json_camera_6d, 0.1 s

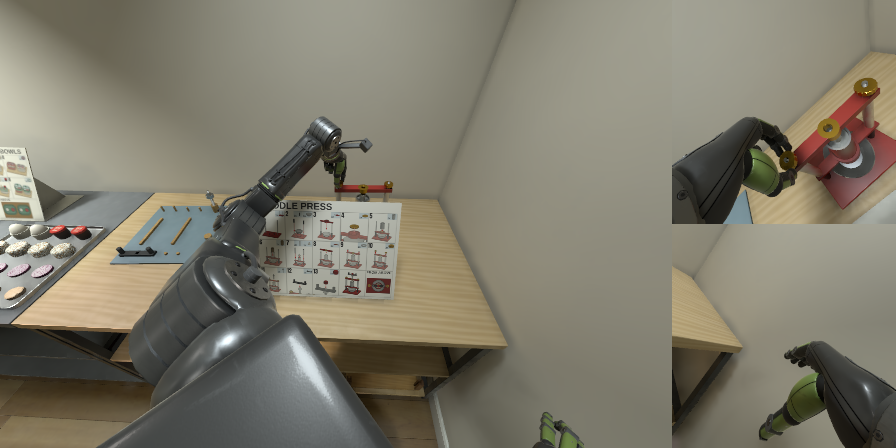R 356 404 409, 46 35 82, 64 -77 -3, 96, tips 15 -12 123, 21 106 124, 4 106 125, -13 107 122, -28 104 102. L 9 -142 755, 0 74 67, -20 66 -72, 25, tips 15 -28 124, 24 -68 125, 6 -67 125, -10 -40 65, -21 -39 59. Base. Head 51 43. Camera 647, 0 -74 -68
{"right": {"position": [0.356, 0.404, 0.409], "rotation": [-0.614, -0.539, 0.576, 0.643, -0.765, -0.030], "gripper": 0.096, "thumb": [0.015, -0.012, 0.123], "index": [0.021, 0.106, 0.124], "middle": [0.004, 0.106, 0.125], "ring": [-0.013, 0.107, 0.122], "little": [-0.028, 0.104, 0.102]}, "left": {"position": [0.009, -0.142, 0.755], "rotation": [0.980, 0.136, -0.148, -0.201, 0.659, -0.725], "gripper": 0.025, "thumb": [0.015, -0.028, 0.124], "index": [0.024, -0.068, 0.125], "middle": [0.006, -0.067, 0.125], "ring": [-0.010, -0.040, 0.065], "little": [-0.021, -0.039, 0.059]}, "base": [0.000, 0.000, 0.000], "head": [0.895, 0.742]}

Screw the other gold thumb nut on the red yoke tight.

{"right": {"position": [0.356, 0.405, 0.410], "rotation": [-0.615, -0.539, 0.576, 0.643, -0.765, -0.030], "gripper": 0.096, "thumb": [0.015, -0.012, 0.123], "index": [0.021, 0.106, 0.124], "middle": [0.004, 0.106, 0.125], "ring": [-0.013, 0.107, 0.122], "little": [-0.028, 0.104, 0.102]}, "left": {"position": [0.010, -0.143, 0.755], "rotation": [0.987, 0.110, -0.118, -0.161, 0.662, -0.732], "gripper": 0.022, "thumb": [0.015, -0.029, 0.124], "index": [0.023, -0.068, 0.125], "middle": [0.007, -0.065, 0.125], "ring": [-0.010, -0.040, 0.066], "little": [-0.021, -0.039, 0.059]}, "base": [0.000, 0.000, 0.000], "head": [0.892, 0.741]}
